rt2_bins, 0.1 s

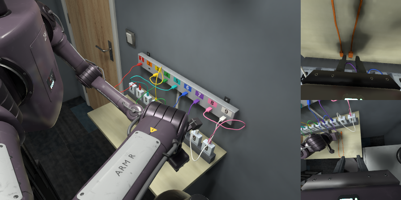R 439 -175 258, 22 36 -91, 46 -86 -24, 36. L 520 65 33, 44 23 -87, -46 89 0, 28. Base. Camera 300 -541 796, 16 76 -63, 98 -20 0

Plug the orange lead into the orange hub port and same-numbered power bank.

0 128 128 128 128 128 128 172 129 129 124 127 128 127 186 128 128 128
